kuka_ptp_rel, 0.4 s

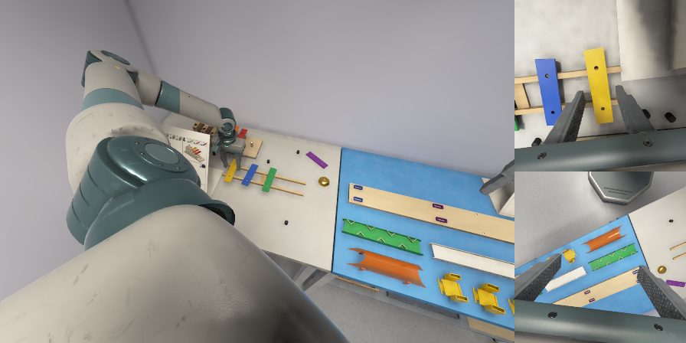R joints 112 31 -89 111 -68 95 -99, 511 -107 1268, 0 0 -100, 0 100 0, 128. L joints 43 84 -83 102 75 -52 58, 383 590 817, 0 0 -100, -58 81 0, 52. Torso joints 829. Base. Head 51 52. Camera 102 60 1546, 38 47 -79, 78 -63 0

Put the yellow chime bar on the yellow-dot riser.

R: PTP_REL {A1 0.03, A2 0.03, A3 0.01, A4 0.08, A5 0.02, A6 -0.01, A7 0.05}
L: PTP_REL {A1 1.26, A2 -0.63, A3 -2.24, A4 -0.78, A5 -0.22, A6 1.00, A7 0.19}
